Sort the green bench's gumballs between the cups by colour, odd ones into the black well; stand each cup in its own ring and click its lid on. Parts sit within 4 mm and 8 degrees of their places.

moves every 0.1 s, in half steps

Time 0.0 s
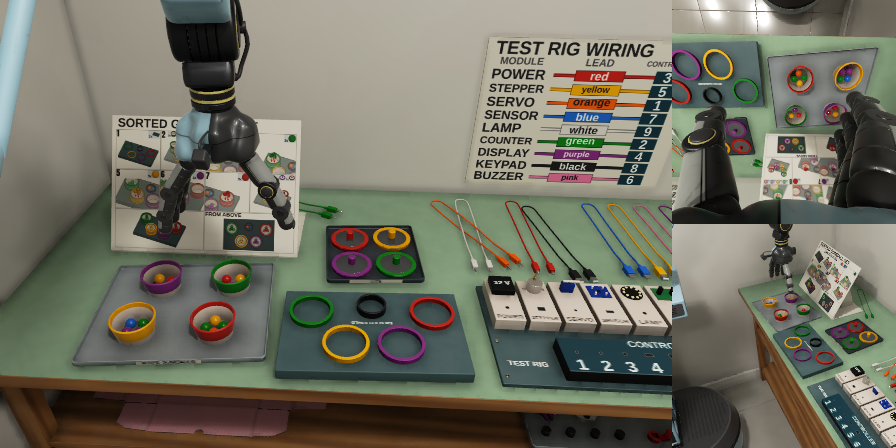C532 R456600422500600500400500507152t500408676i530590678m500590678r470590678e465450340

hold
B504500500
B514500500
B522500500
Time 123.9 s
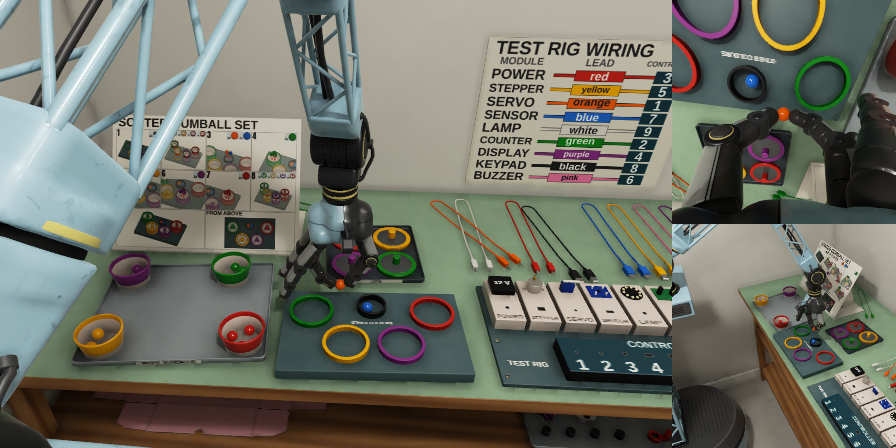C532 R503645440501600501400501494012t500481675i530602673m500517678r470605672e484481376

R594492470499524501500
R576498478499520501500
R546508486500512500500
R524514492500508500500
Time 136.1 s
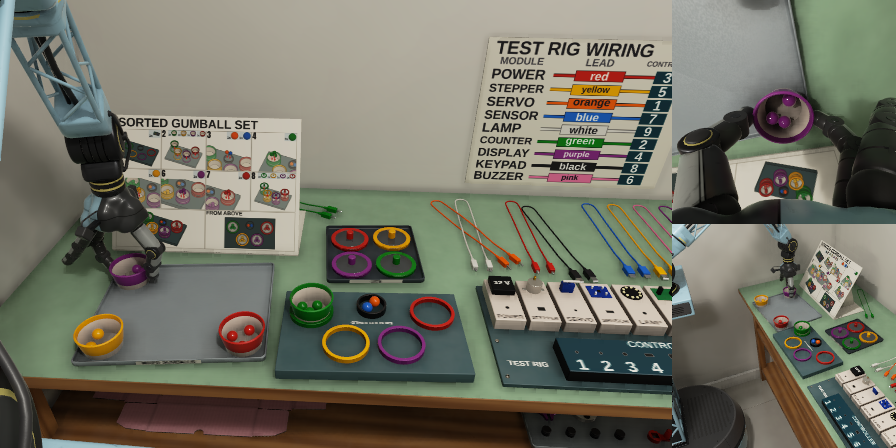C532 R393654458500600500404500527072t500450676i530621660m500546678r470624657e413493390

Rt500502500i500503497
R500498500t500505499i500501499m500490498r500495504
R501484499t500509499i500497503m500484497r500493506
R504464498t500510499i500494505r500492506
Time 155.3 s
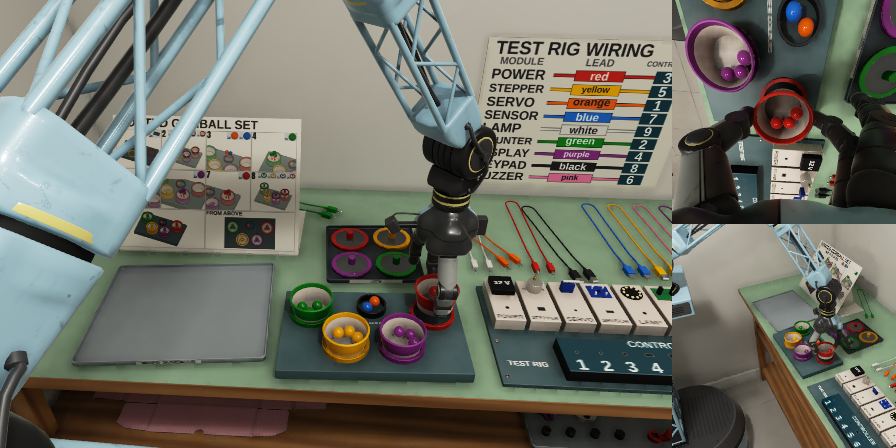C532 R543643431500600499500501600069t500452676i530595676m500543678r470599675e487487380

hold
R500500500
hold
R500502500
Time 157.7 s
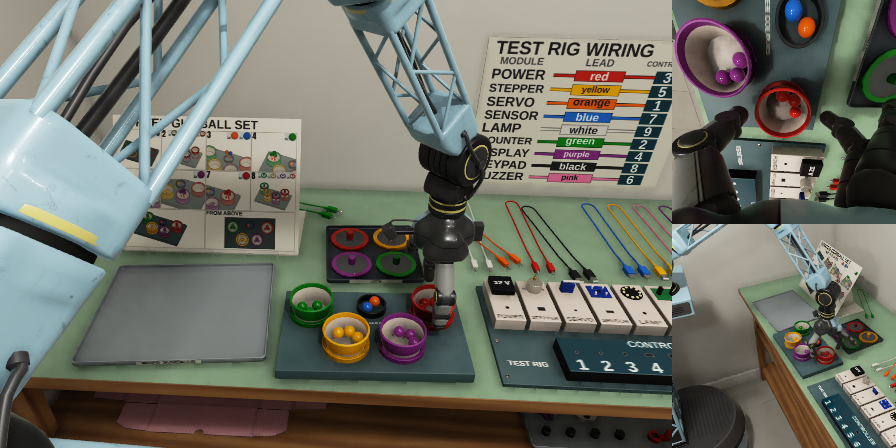C532 R543646431500600500500500600100t500438676i530624658m500561678r470624657e488488380

R493458519t500510500i500501499m500490500
R491464530t500508500m500489500
R488480541m500489500e478504512
R487490546t500504500m500489500e481514518
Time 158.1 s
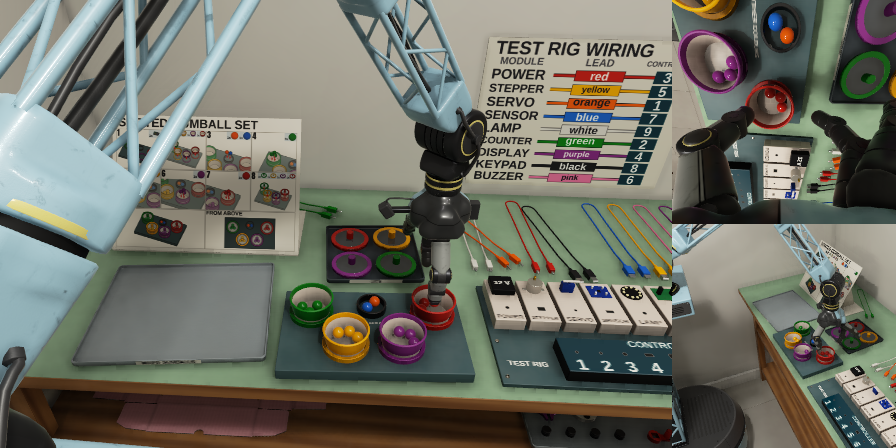C532 R541639436500600500500500600078t500448676i530625657m500549678r470624657e484486381

R484498549t500506500m500489500e485518519
R486504547t500509500m500488500e489522520
R486506547t500511500m500488500e489524520
R487506548t500512500m500488500e489524520
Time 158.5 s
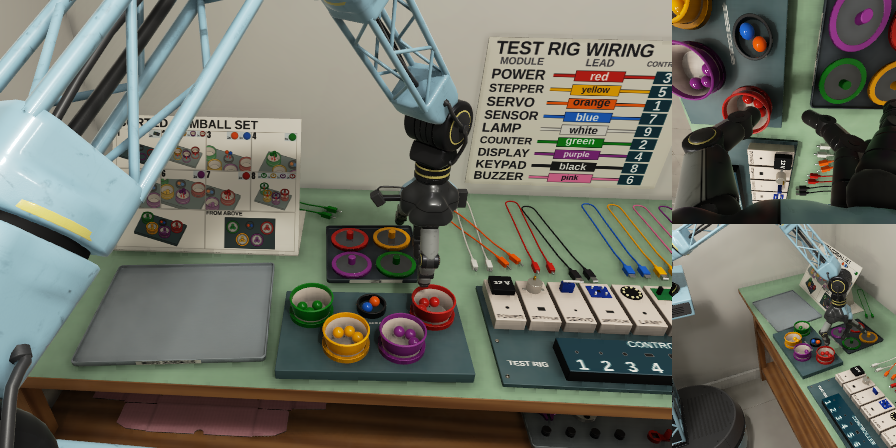C532 R538639446500600499501501600056t500456676i530625657m500535679r470624657e481491385

R486506547t500512500m500489500e489524520
R486508547501500501500t500512500m500494500e492526520
R484508549t500505499m500498499
R486506550t500504499i500498502m500493498r500498502
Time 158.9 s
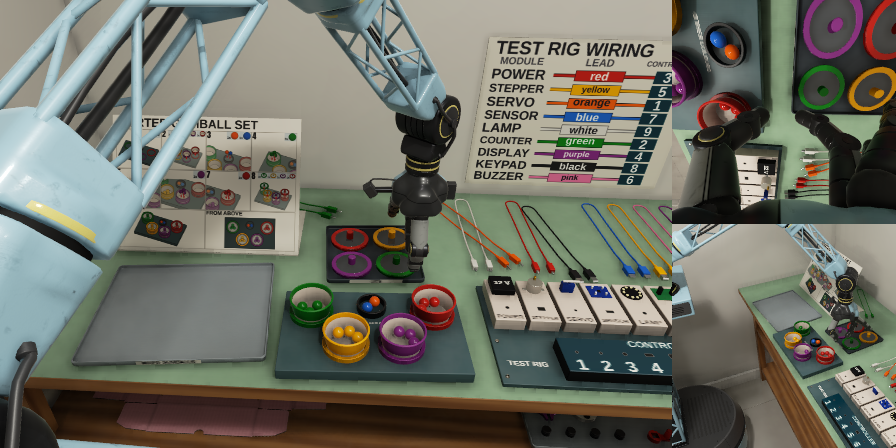C532 R535641456500600499500501600034t500468676i530625657m500526678r470624657e479496389

R487506548t500502500i500500501m500498500r500501500
R487508546t500505500
R486508544
R486510544t500502499m500497499r500499501
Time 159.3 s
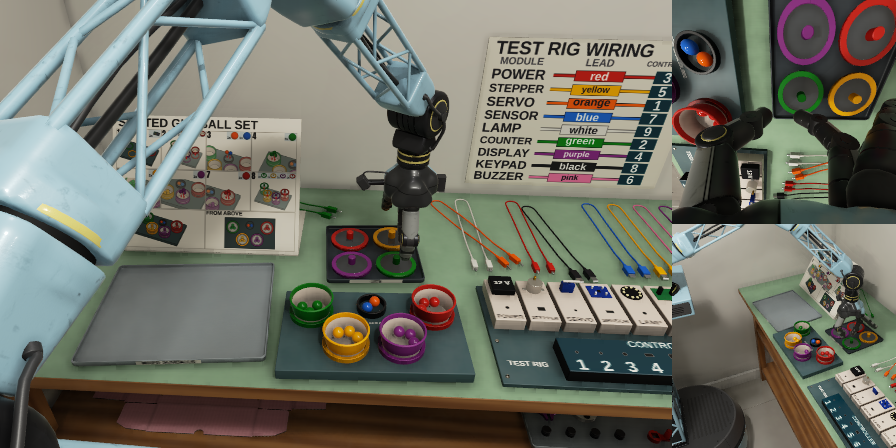C532 R532642467500600499500501600028t500472676i530624658m500523678r470624658e478503393

R488510539t500502500i500501499m500501500r500501499
R491514533m500501500
R494514524
R495514514i500502498r500502498
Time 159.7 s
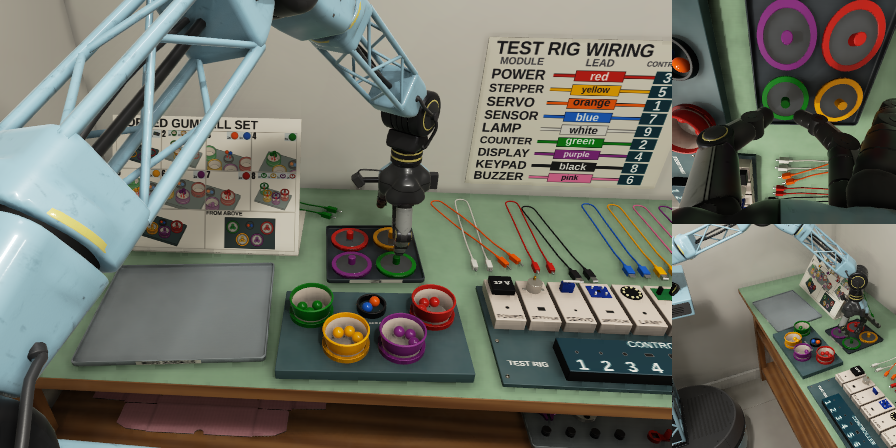C532 R530645474500600499500501600027t500474676i530623658m500524678r470623658e477508396

R497512506
R500508503
R501504501
hold
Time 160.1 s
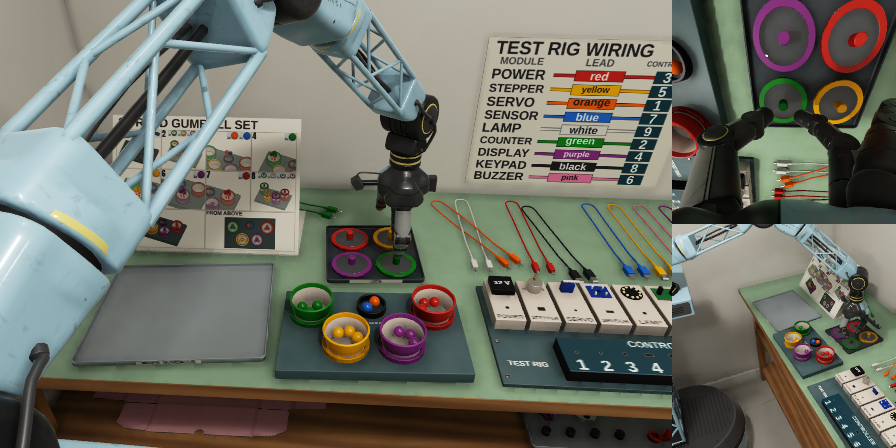C532 R530647474500600500500500600027t500474676i530623659m500524678r470623659e477510397

hold
R500502500
R501518499501500499500
R501534499t500501500i500502498m500499500r500502498
R501540499t500505500m500495500
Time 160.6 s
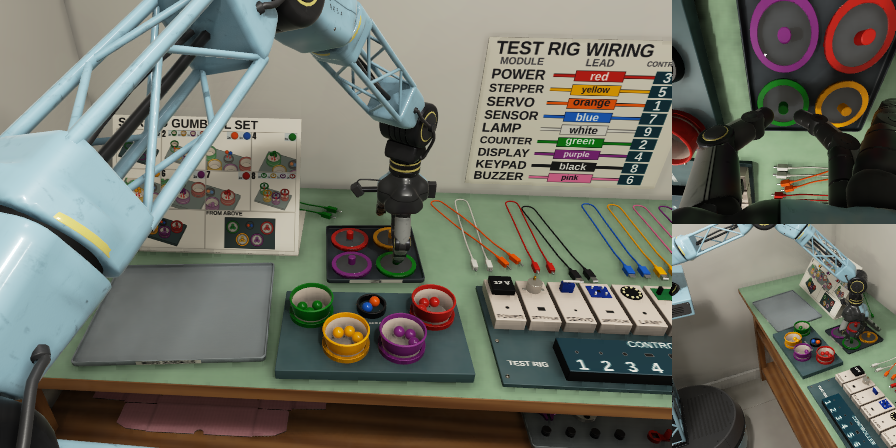C532 R531651474500600500500500600026t500474676i530622659m500523678r470623659e478512397

R500536500
R500522500t500504500m500495500
R500512500t500504500m500495500
Rt500504500m500495500
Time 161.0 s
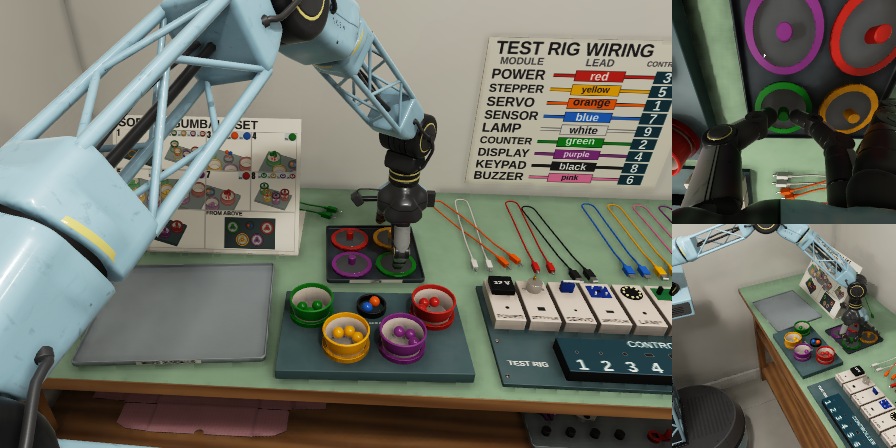C532 R531655474500600500500500600016t500479676i530622659m500518678r470622659e479516398

R500502500t500504500m500495500
Rt500501500m500497499
Rt500505498i500500499m500491496r500499500
R499498499t500509496i500496503m500485493r500496503
R493486493t500511496i500493506m500483493r500493506
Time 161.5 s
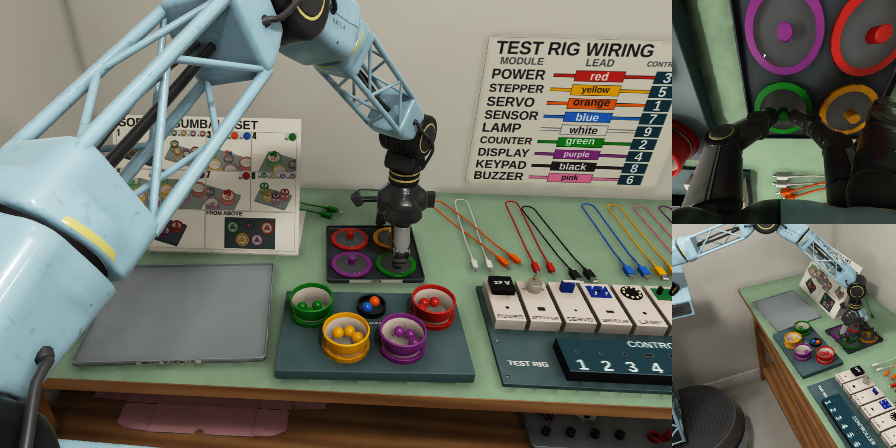C532 R531655474500600500500500600011t500481676i530618663m500515678r470618663e479515398

R483470484t500511496i500494505m500483493r500494505
R461456460i500495503r500495503
R439452437i500496503r500496503e454410473
R426452424i500497502r500498501e447404466
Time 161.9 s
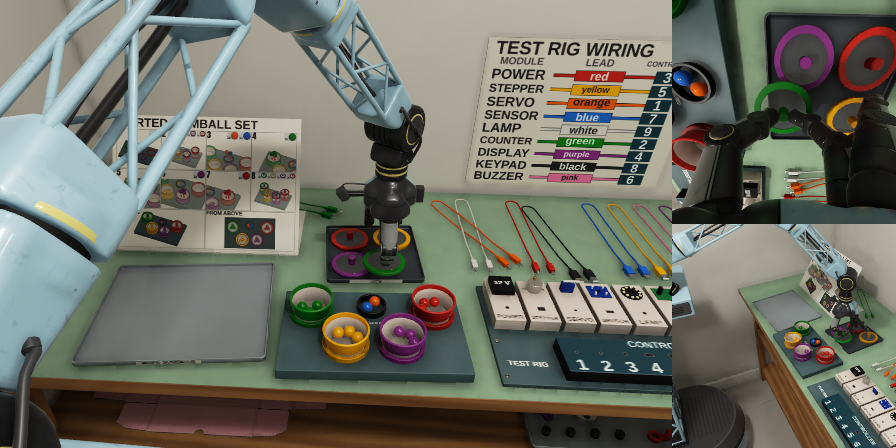C532 R521647464500600501500499600010t500481675i530608671m500515678r470607671e473503395

R420456422e448410462
R421460420e451414459
R421460420r500496502e452420457
R423460422i500499501r500494503e453426456
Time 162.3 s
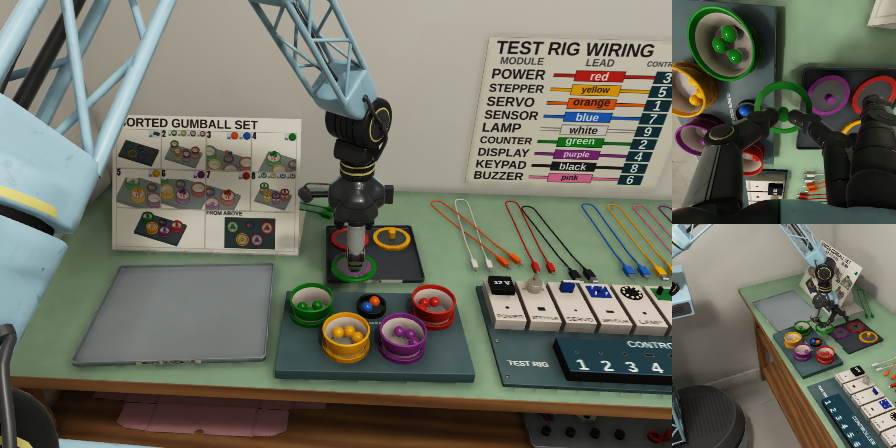C532 R505638448501600501500499600010t500481675i530608670m500515678r470606671e463484386

R427462426e455434455
R436466434i500499500r500494503e461444457
R443470444r500494503e466454463
R455476455e474464470
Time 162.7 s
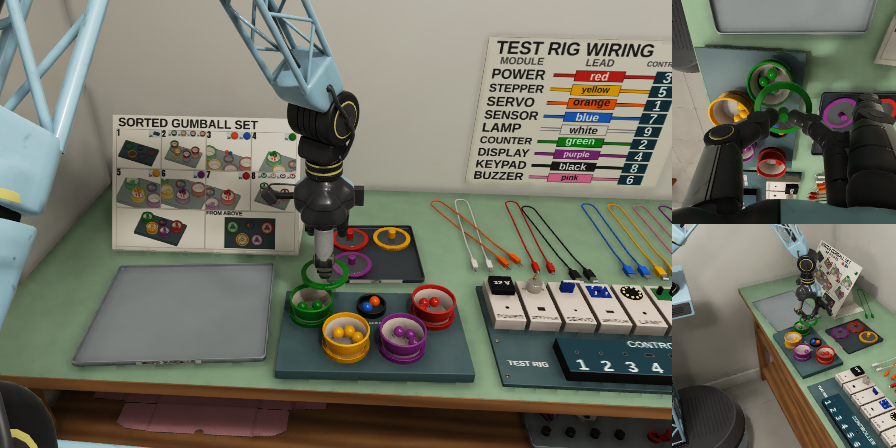C532 R492632435501600501500499600010t500481675i530602674m500515678r470599675e455471377

R465482464r500495502e480474478
R478488477e487484485
R487492485e491492492
Re496496496
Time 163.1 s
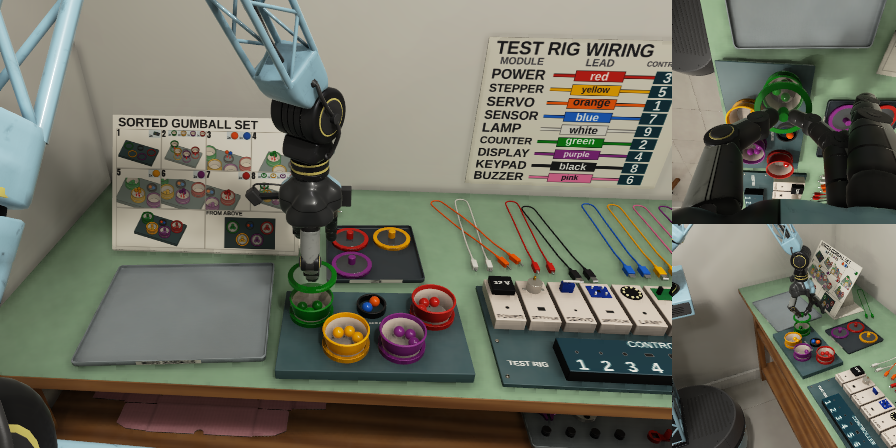C532 R488629430500600501500499600010t500481675i530601674m500515678r470595676e451467373

R497498497499498501500
R499500501
hold
hold
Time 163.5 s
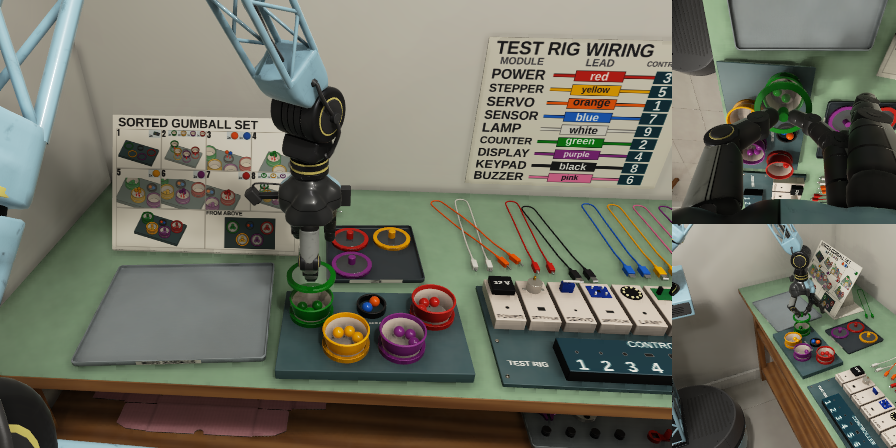C532 R488629430500600500500500600010t500481675i530601674m500515678r470595676e452467373

hold
hold
R500522500
R500542500
R500550500
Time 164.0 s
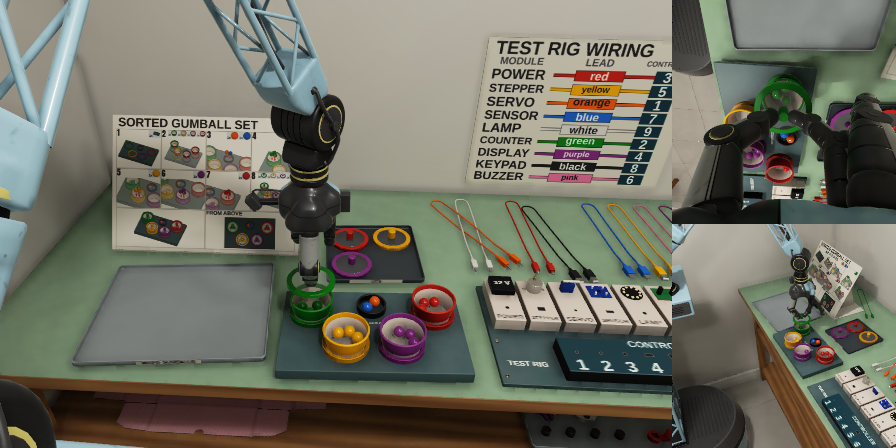C532 R487633430500600500499500600010t500481675i530601674m500515678r470595676e453469375

R500544500
R500532500
R501524499
R501516499
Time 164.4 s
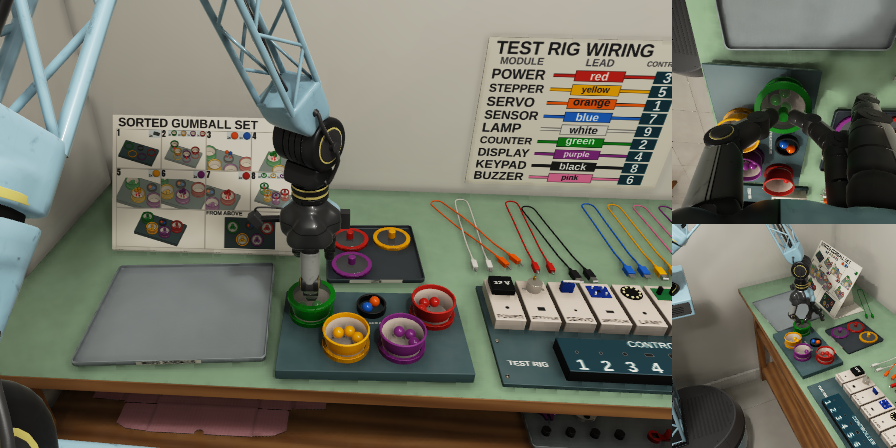C532 R488641431500600500500500600010t500481675i530601674m500515678r470595676e455474379

R500516500
R500518500
R500522500
R500522500
